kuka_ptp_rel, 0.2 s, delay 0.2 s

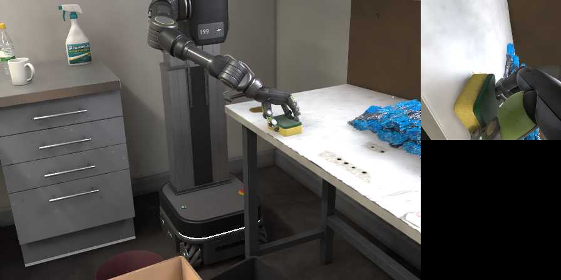R joints 79 27 79 57 138 29 74, 644 9 783, 57 11 -81, -6 99 9, 49, tips 15 15 114, 25 80 114, 7 80 115, -11 74 111, -28 75 99. Torso joints 711. Camera 1836 -704 1291, -86 34 -37, 38 92 -5

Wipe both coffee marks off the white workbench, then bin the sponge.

PTP_REL {A1 2.25, A2 -1.17, A3 -3.80, A4 4.07, A5 -2.01, A6 -4.59, A7 5.50}
GRIP(34.0)
